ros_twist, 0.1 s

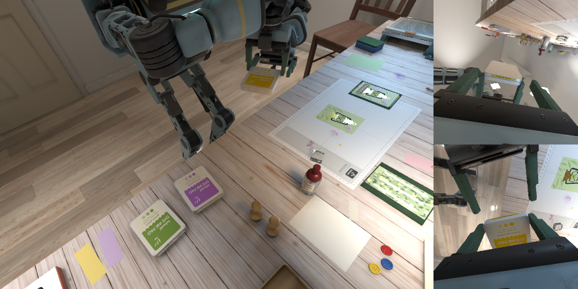R 466 16 914, 1 -2 -100, 91 42 0, 93. L 451 55 884, 42 -91 0, 91 42 1, 110. Camera 868 -485 1285, -55 39 -74, 65 75 -9

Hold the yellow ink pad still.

right_twist: {linear: {x: 0.000, y: -0.001, z: 0.000}, angular: {x: 0.00, y: 0.00, z: 0.00}}
right_gripper: {position: 0.082}
left_twist: {linear: {x: -0.002, y: -0.008, z: -0.001}, angular: {x: 0.00, y: 0.00, z: 0.00}}
left_gripper: {position: 0.110}
